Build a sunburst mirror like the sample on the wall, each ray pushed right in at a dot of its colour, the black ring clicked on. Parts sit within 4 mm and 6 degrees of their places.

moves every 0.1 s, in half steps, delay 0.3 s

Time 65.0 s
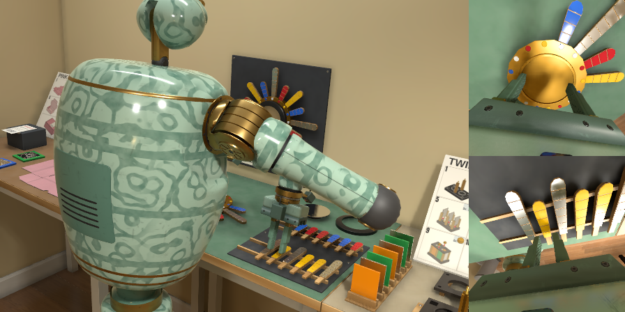C518 R533654542484597480580501440024e576598490 L487658629500600499465499406081e427567648

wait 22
R500510500500498500500
R501520499
R501522499497498500500
R503518503
R505512509
R508506512
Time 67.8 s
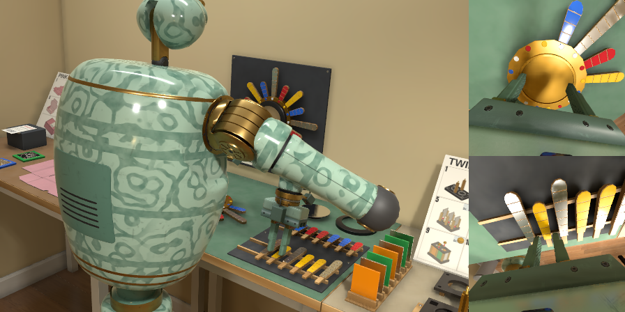C518 R533657542484597480580501440024e576599490 L487658629500600499465499406081e427567648

R505500509
hold
hold
R500500500501500499476
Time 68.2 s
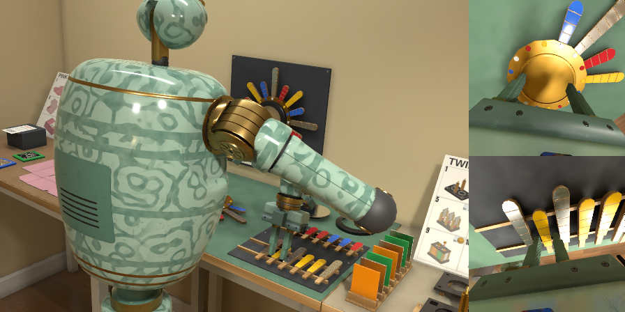C518 R534659544484596478581500441024e575600491 L487658629500600499465499406081e427567648

hold
hold
hold
R499498499
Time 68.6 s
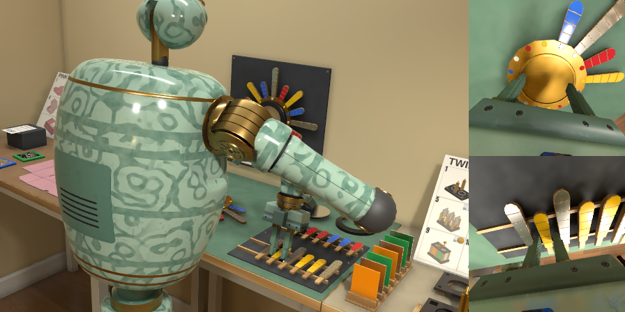C518 R534659544485597479581500441024e575600491 L487658629500600499465499406081e427567648

hold
R500496500
R500484500
R498472504500502500500
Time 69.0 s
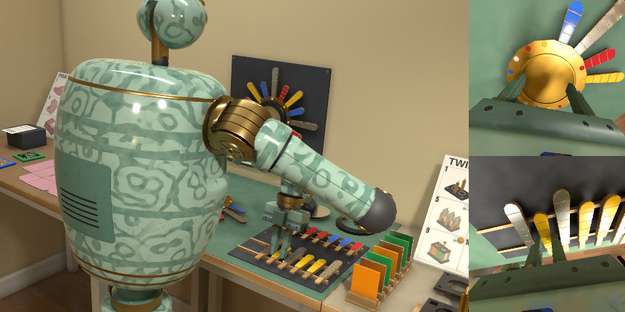C518 R534659544485597479581500441017e575600491 L487658629500600499465499406081e427567648

R493468525500512500500
R487474552499522501500
R481484581499532501500
R479490599501536501500
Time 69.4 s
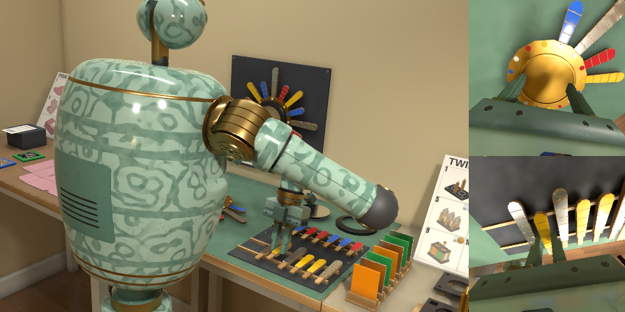C518 R534656545485597479580500440017e576599492 L487658629500600499465499406081e427567648

R477494612503536500500
R475496616503536500500
R475498616501538499500
R476500618501538499500
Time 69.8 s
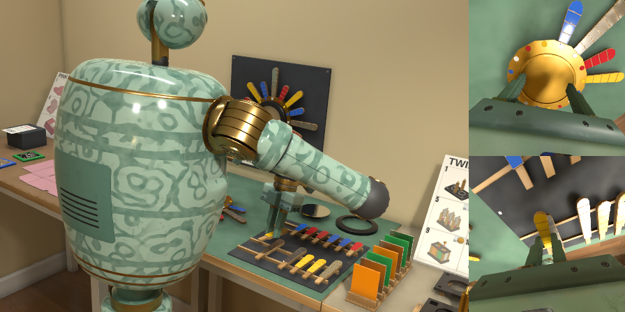C518 R531653563480596483564500423017e575599506 L487658629500600499465499406081e427567648

R475500619503538500500e457510587
R476498620503538500500e450508585
R476498618503538500500
R476500618503538500500
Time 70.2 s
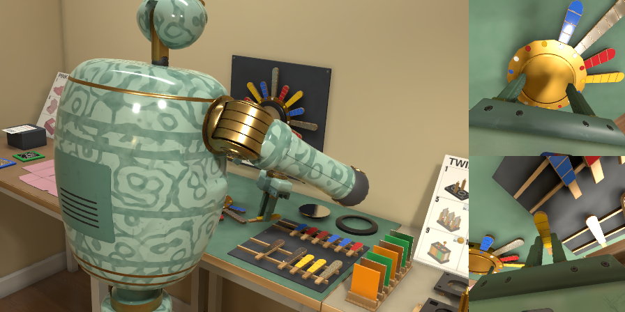C518 R526653588477596488541499409017e570601525 L487658629500600499465499406081e427567648

R480512609501536499500
R483522598501536499500
R486526577503532500500
R490524555503528500500
